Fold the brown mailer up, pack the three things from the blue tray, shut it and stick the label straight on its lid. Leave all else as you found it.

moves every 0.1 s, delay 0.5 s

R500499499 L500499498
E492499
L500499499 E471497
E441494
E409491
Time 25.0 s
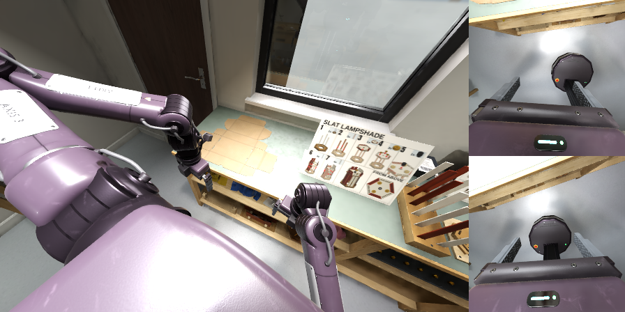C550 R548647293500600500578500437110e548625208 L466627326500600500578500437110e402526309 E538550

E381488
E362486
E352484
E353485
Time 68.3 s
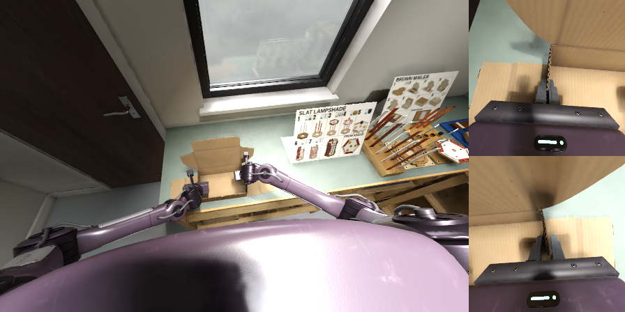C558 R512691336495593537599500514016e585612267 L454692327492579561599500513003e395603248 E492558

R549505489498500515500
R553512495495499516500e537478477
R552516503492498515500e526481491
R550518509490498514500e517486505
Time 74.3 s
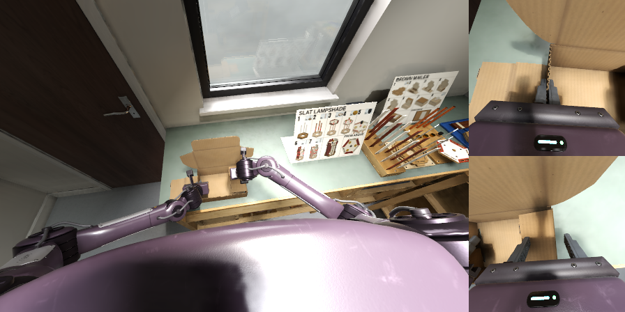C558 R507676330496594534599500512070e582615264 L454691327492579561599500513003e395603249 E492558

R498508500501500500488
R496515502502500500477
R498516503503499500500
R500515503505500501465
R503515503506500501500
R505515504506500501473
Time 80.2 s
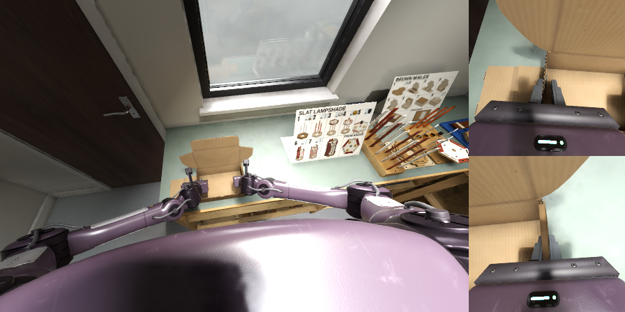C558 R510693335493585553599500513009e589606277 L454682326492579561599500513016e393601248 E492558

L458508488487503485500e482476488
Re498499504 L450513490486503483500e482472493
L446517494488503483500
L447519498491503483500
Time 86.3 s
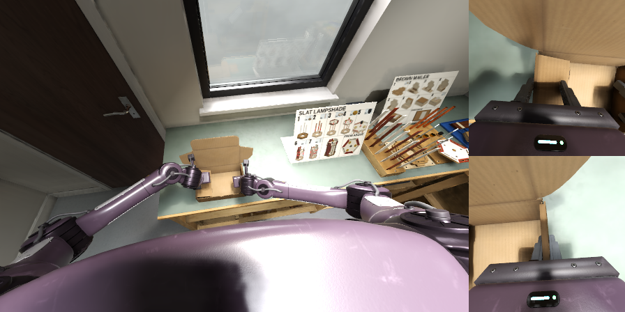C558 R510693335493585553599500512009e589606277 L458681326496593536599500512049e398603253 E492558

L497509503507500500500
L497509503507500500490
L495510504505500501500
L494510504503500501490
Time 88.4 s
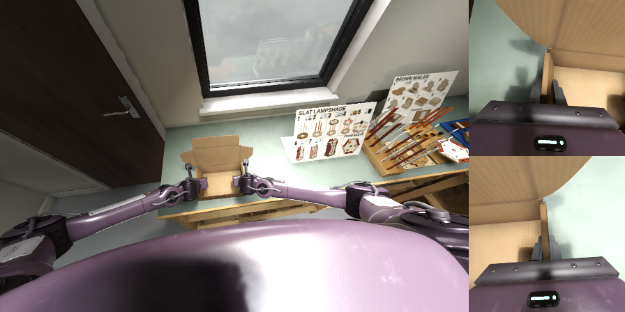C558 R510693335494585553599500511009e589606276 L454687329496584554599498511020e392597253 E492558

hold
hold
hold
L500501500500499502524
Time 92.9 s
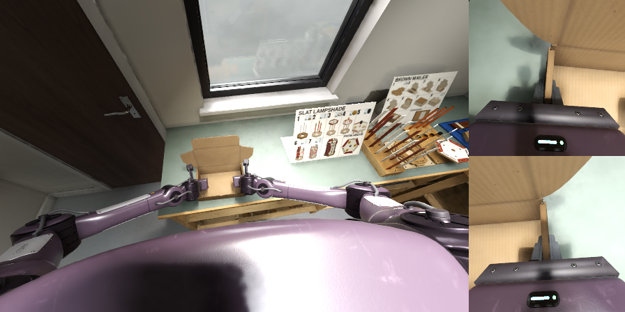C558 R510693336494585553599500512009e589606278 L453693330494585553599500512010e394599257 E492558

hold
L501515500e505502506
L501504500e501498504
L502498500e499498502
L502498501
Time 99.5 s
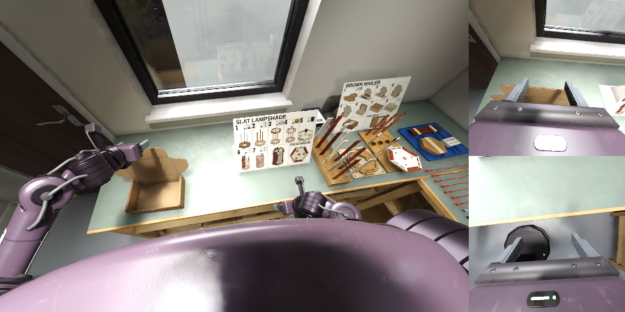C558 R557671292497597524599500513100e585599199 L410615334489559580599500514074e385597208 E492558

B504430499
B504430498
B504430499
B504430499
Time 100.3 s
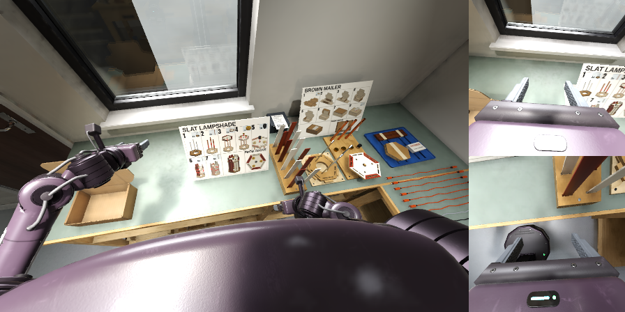C558 R557671292497597524599500513100e584599199 L409615334489559580599500514074e385597208 E492558

B504435499
B504437499
B504438499
B503440500
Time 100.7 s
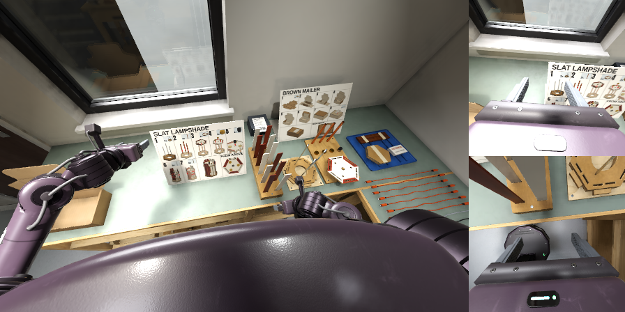C558 R557671292497597524599500513100e584599199 L409615334489559580599500514074e385597208 E492558

B503442500
B503444499
B503447499
B503449499
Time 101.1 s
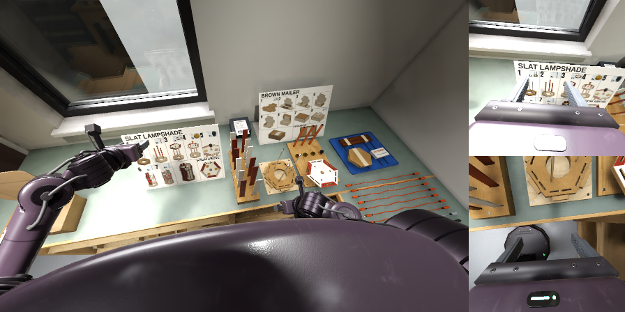C558 R556671292497597524599500513100e585599199 L409615334489559580599500514074e385597208 E492558

B503452499
B503455499
B503459500
B502462500
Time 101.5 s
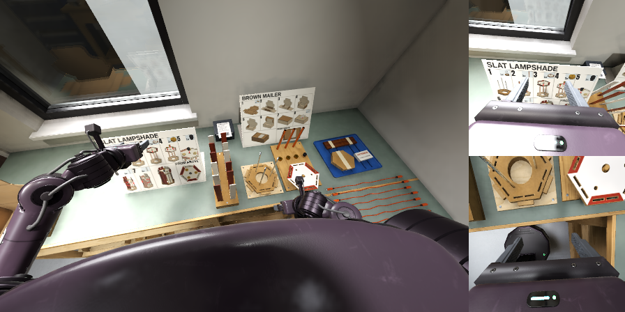C558 R557671292497597524599500513100e585599199 L409614334489559580599500514074e385597208 E492558

B502466499
B502469499
B502473500
B501476500
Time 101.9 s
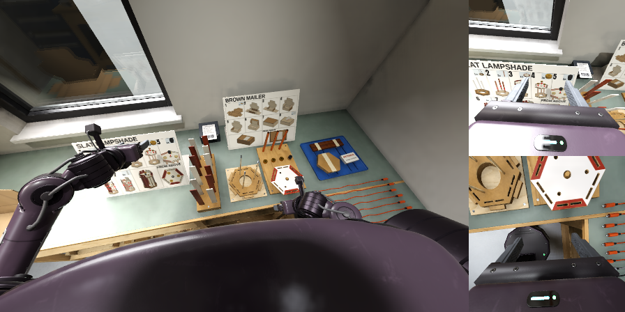C558 R556671292496597524599500513100e588599200 L409614334489559580599500514074e388597209 E492558

B501480500
B501484500
B501487500
B500491500
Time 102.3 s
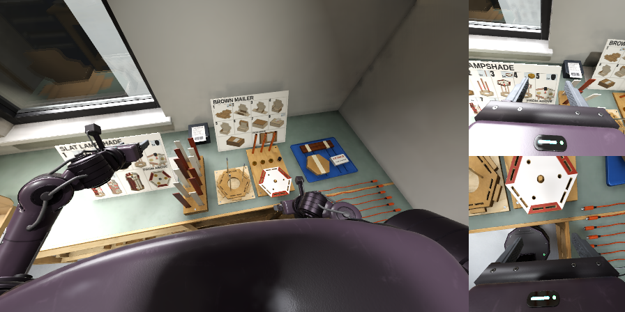C558 R556671292496597524599500513100e586599199 L409614334489559580599500514074e386597209 E492558

hold
hold
hold
hold
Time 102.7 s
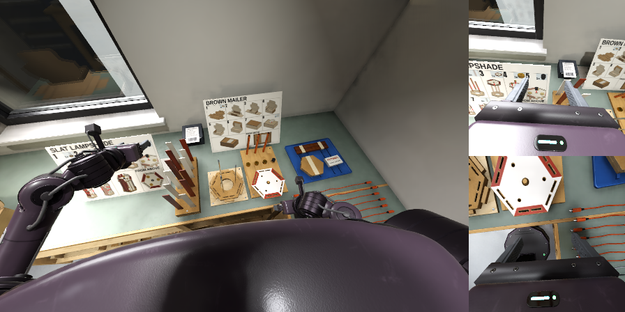C558 R556671292496597524599500513100e587599200 L409614334489559580599500514074e387597209 E492558

hold
hold
R521503516500499501500
R539505533500498501500e490528530
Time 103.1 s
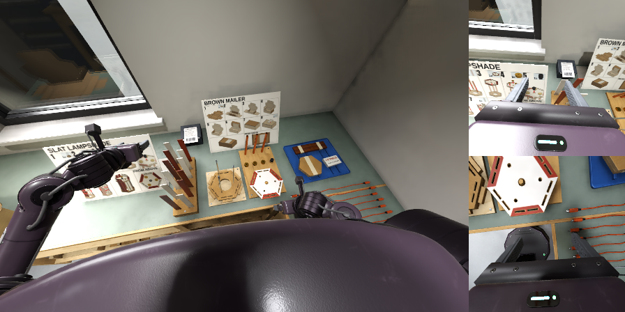C558 R557671292497597524599500513100e588599200 L409614334489559580599500514074e388597209 E492558

R545506538500498501500e505523540
R546506539500497501500
R546506539500497502500
R546505538501498502500
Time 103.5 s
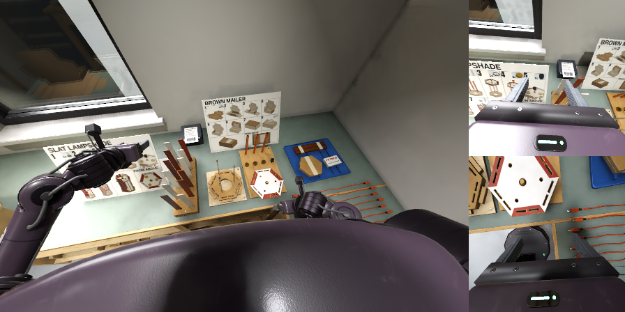C558 R558672293496597524599500514100e588599200 L409615334489559580599500514074e389597209 E492558

R545505537501498501500
R545505537501498501500
R546505537501498500500
R546505536501498499500
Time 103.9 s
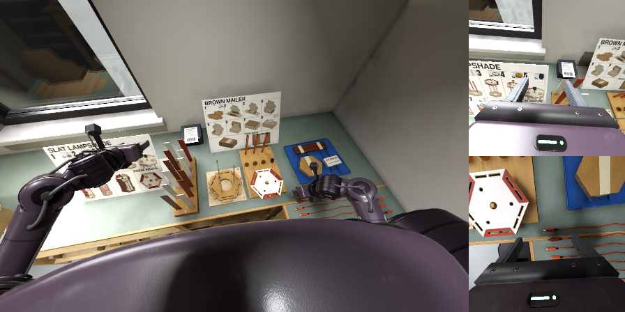C558 R577674310493597524598502518100e589609215 L409615334489559580599500514074e388597209 E492558

R547505536502498499500
R547505535503498499500
R547505535503498498500
R546505534502498498500
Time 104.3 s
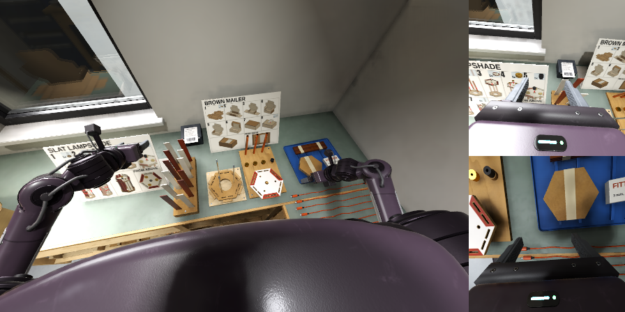C558 R597677327490596525598505521100e597609233 L409615334489559580599500514074e388597209 E492558

R539505528502498498500
R532504523
R528503520502499499500
R520501514501499499500e494484534
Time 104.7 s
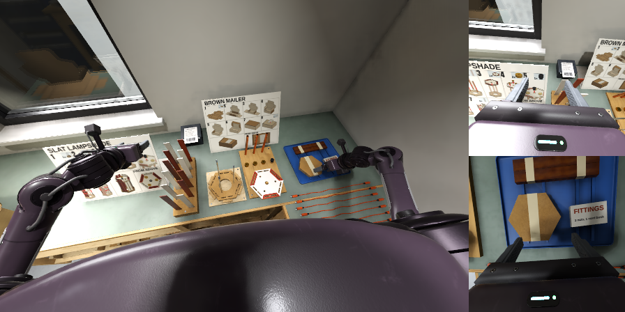C558 R618680343490596527597503525100e603604250 L409615334489559580599500514074e388596208 E492558

Re495494515
hold
hold
R499499498
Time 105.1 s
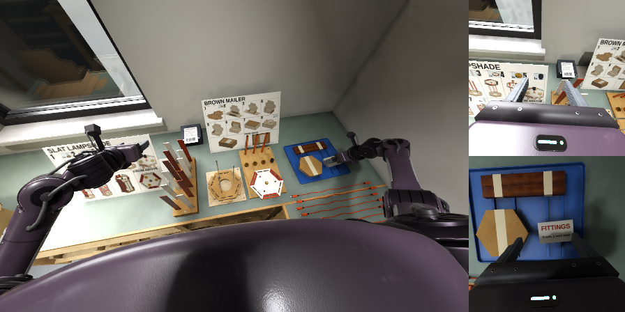C558 R635682355491595529596501527100e605596270 L409614334489559580599500514074e388596208 E492558

hold
R499502499
R498513499
R497521499501500499500
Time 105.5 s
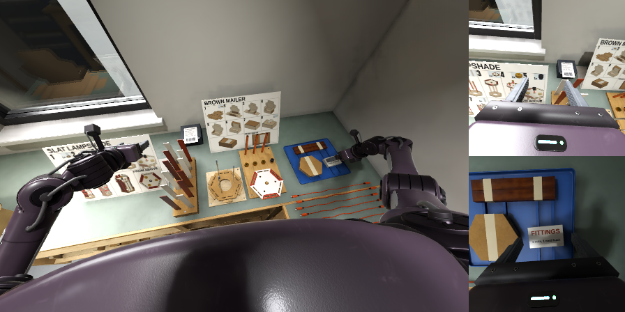C558 R638683358491595530596501528100e604592278 L409614334489559580599500514074e388596208 E492558

R498520499e491495517
R499515498500500499479e492492517
R498507499500500500500e495495510
Re498499503
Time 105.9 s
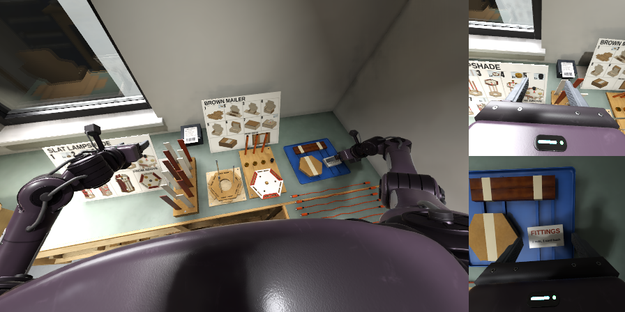C558 R638684358491595529596500528100e604592279 L409614334489559580599500514074e388596208 E492558

R499498498
hold
hold
hold
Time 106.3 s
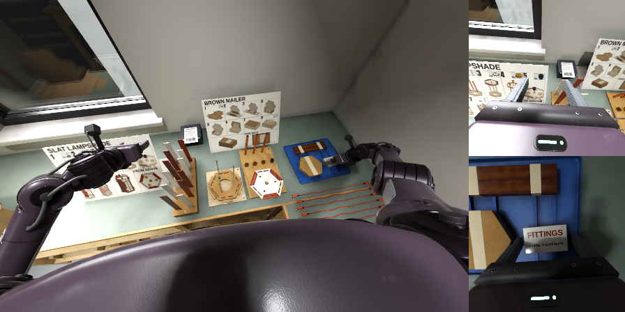C558 R638693358491595530596500528100e601589285 L409614334489559580599500514074e388596208 E492558

hold
hold
R500496498
R500486498
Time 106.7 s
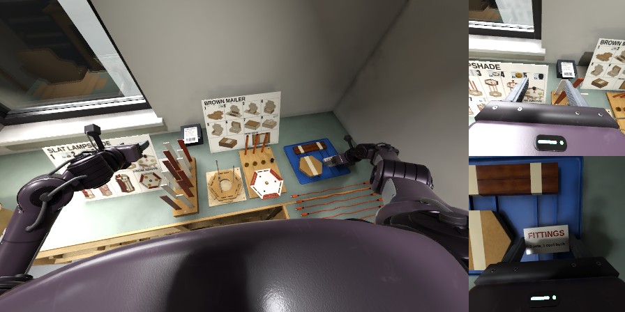C558 R638693358491595530596500528084e600589286 L409614334489559580599500514074e388596208 E492558

R495476496
R489473494
R489472493
R485475491
R474482485500501500500
R466488480500502500500
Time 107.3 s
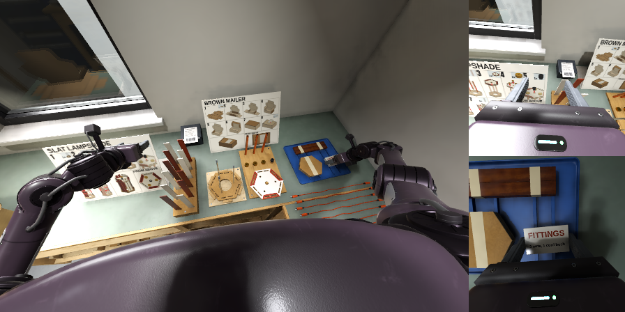C558 R638689358492595530596499528084e601590283 L409614334489559580599500514074e388596208 E492558

R459489475500502500500e503511460
R450491470500502501500e500510458
R445492468500502501500
R444493467500503501500
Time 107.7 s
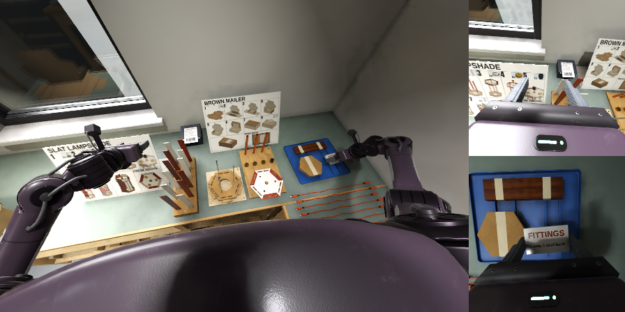C558 R632679355492595530596499528084e606596269 L409614334489559580599500514074e388596208 E492558

R444493467501503500500
R444493468501502500500
R444493467500502501500
R444494467500503501500
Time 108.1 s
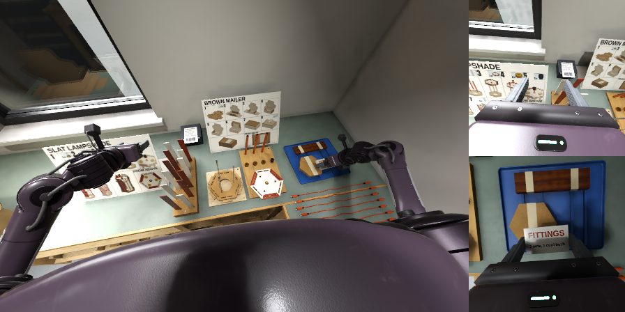C558 R613675343493595530597499524084e606602251 L409614334489559580599500514074e388596208 E492558

R445494467500503500500
R444494467500502500500
R445493467500502501500
R445493467500503501500
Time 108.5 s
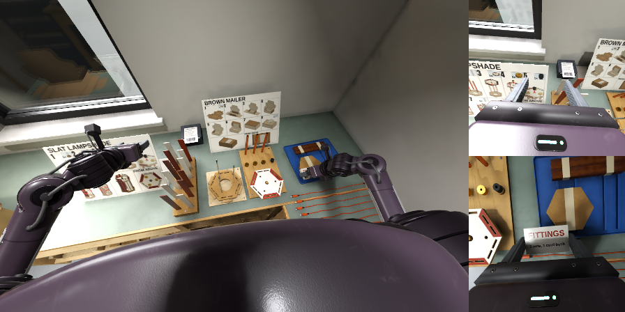C558 R588672329495595531598499520084e601607234 L409614334489559580599500514074e388597209 E492558

R458495474
R481498487
R497500497
hold
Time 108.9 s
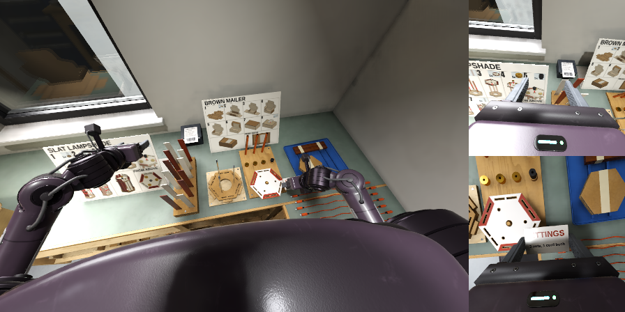C558 R564669315496595531599499516084e594609221 L409614334489559580599500514074e388597209 E492558

hold
hold
hold
B500500496
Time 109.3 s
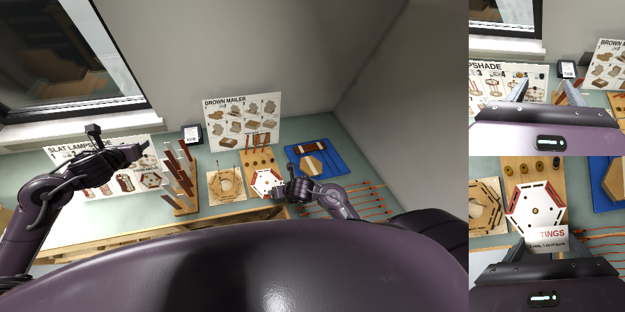C558 R550667307496595531599500514084e593606215 L410615334489559580599500514074e389597209 E492558

B500500490
B500500483
B500500476
B501500469
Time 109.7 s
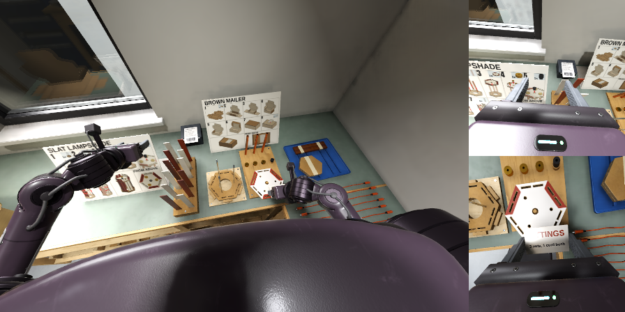C558 R550668307496595531599500514084e592606215 L409615334489559580599500514074e389597209 E492558

B501500462
B501500456
B500500450
B500499445
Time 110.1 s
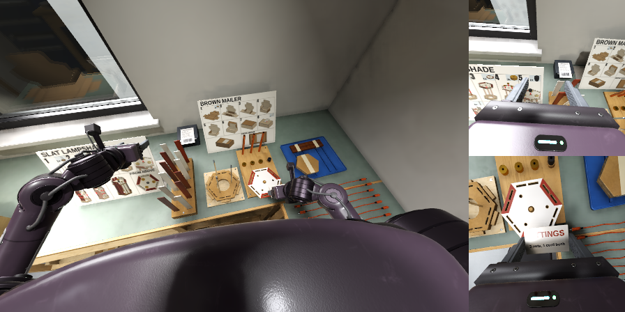C558 R550668307496595531599500514084e593606216 L409615334489559580599500514074e389597208 E492558

B501499440
B501500435
B501500430
B501500427
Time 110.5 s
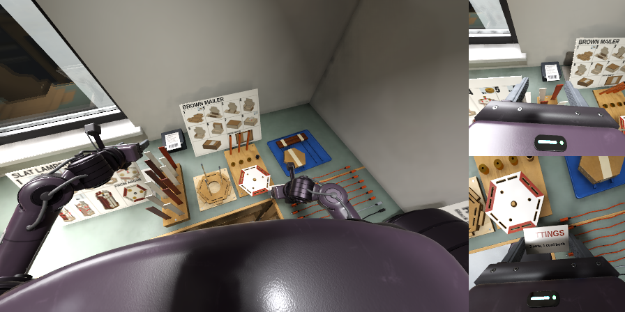C558 R550668307496595531599500514084e593606216 L409615334489559580599500514074e389597207 E492558

B501499424
B501499421
B501500419
B501500418
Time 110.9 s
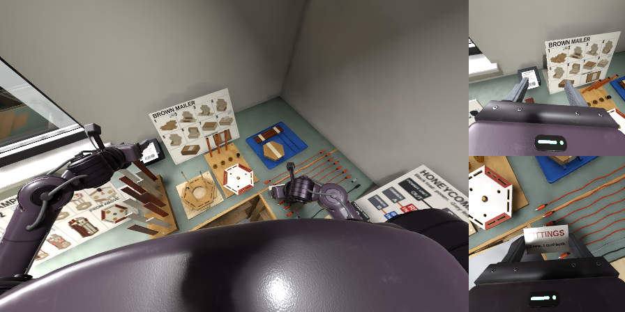C558 R550668307496595531599500514084e592606217 L409614334489559580599500514074e389597206 E492558

B501499418
B501499418
B501500418
B501500419
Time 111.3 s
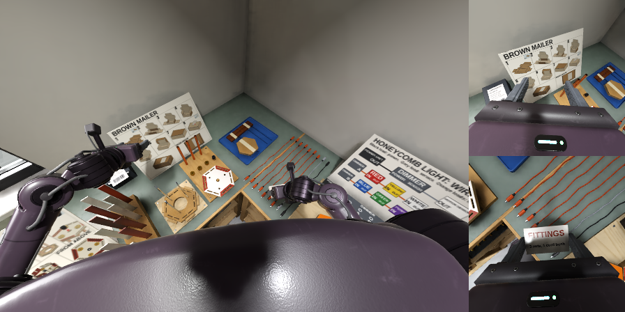C558 R550668306496595531599500514084e593606217 L409615334489559580599500514074e389597205 E492558

B501500420
B501500423
B502499426
B502499429
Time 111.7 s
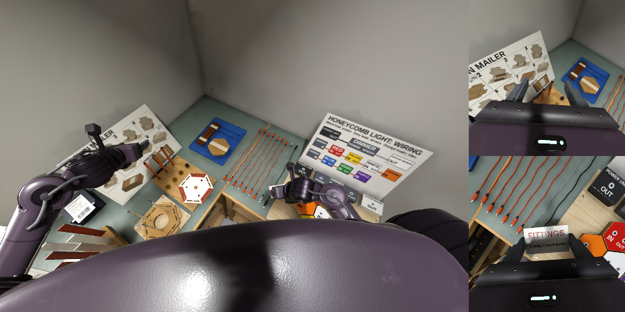C558 R550668306496595531599500514084e593606217 L409615334489559580599500514074e389597205 E492558

B501500434
B500500439
B501499443
B501500449
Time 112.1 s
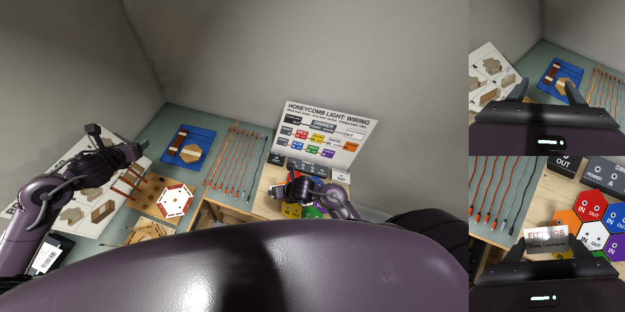C558 R550668307496595531599500514084e593606217 L409615334489559580599500514074e389597206 E492558

B500500455
B500500460
B501500467
B501500474
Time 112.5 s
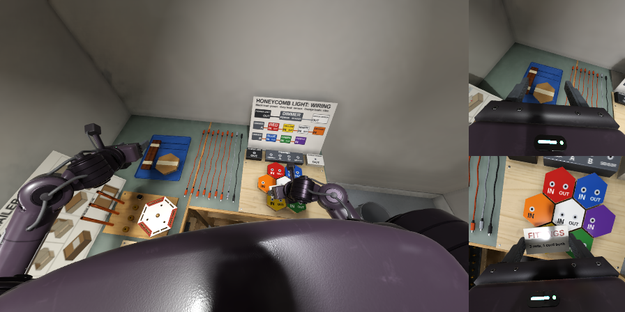C558 R550668306496595531599500514084e592606216 L409615334489559580599500514074e389597206 E492558

B500500481
B500500488
B500500495
hold
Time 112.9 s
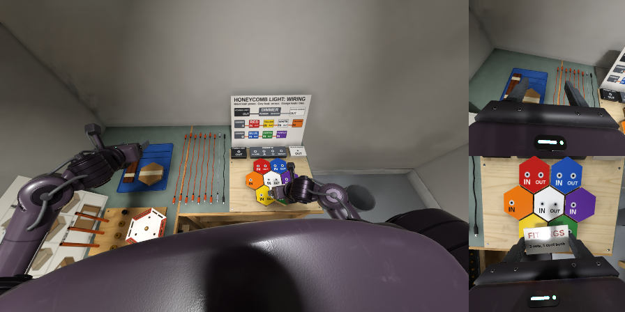C558 R550668307496595531599500514084e592606216 L409614334489559580599500514074e389597207 E492558

hold
L481521503494499499500
L462543508488498497500
L455551510487498497500
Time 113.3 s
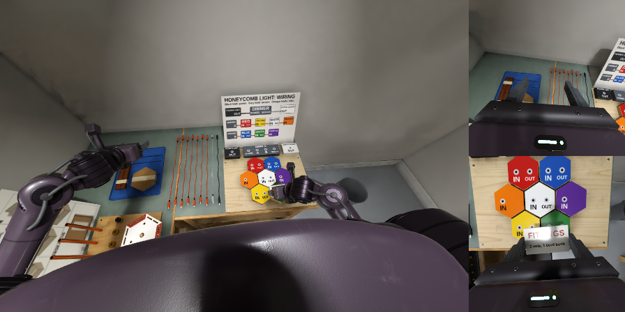C558 R550668307496595531599500514084e592606215 L409614334489559580599500514074e388597209 E492558

L455551508487499497500
L456550505486499497500
L456549503486498497500
L456549501486500498500
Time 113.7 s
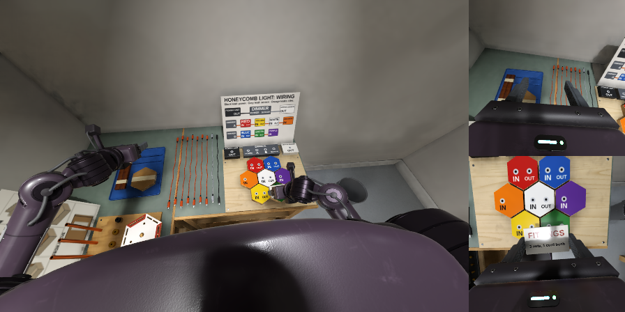C558 R549668307496595531599500514084e592606215 L403621336489564576599500515074e388597210 E492558

L456550498487502499500
L456549495487502499500
L457548492487502499500
L463541493489502499500
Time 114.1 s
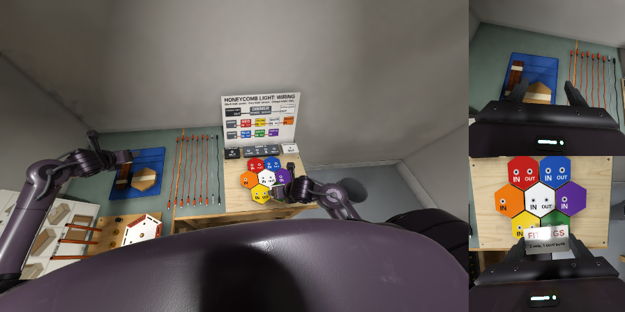C558 R550668306496595531599500514084e593606214 L384644339491579561599498517074e386597219 E492558

L469535494491502499500
L473530494492502500500
L484519495495501501500
L495506497
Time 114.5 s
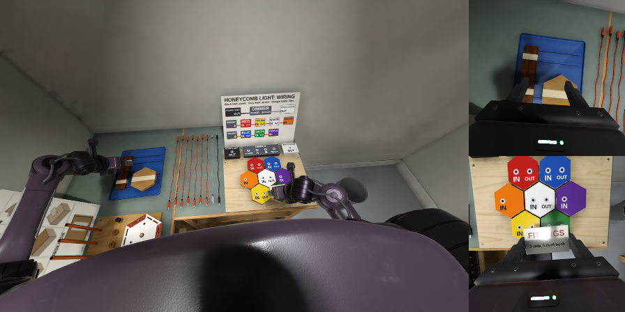C558 R550668306496595531599500514084e593606214 L364666339494590544599499515074e385596233 E492558

hold
hold
hold
hold
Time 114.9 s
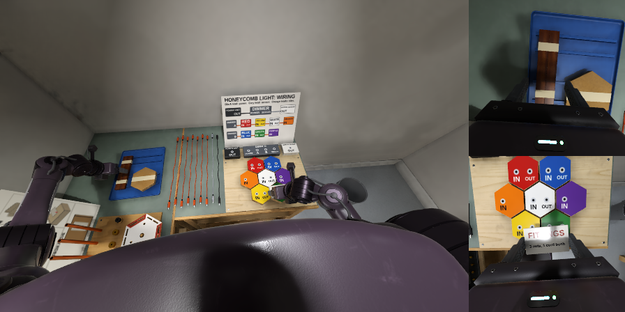C558 R550668306496595531599500514084e593606214 L351682337497595532599499511074e388594250 E492558

L501499500
L502498501
hold
L502498500
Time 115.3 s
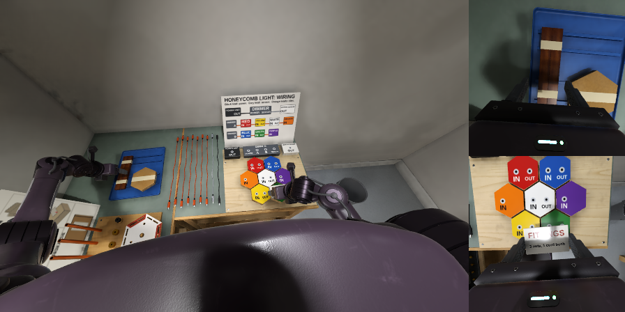C558 R550667306496595531599500514084e593606214 L350682337496595531599500511074e388593252 E492558

hold
hold
L502511500499499500492
L502523501
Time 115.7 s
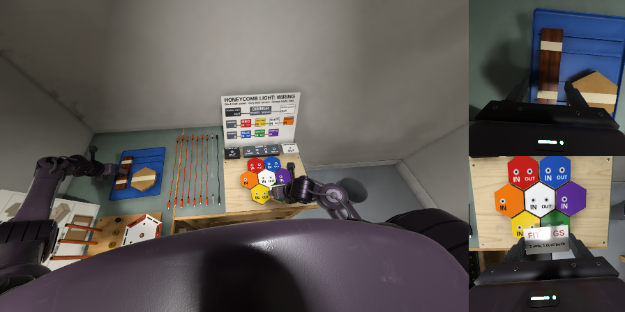C558 R550668306496595531599500514084e593606214 L350682337496595531599500512074e388593252 E492558

L502523501
L501515499
L501507498
L501501498500500500460
L501498498500500500460
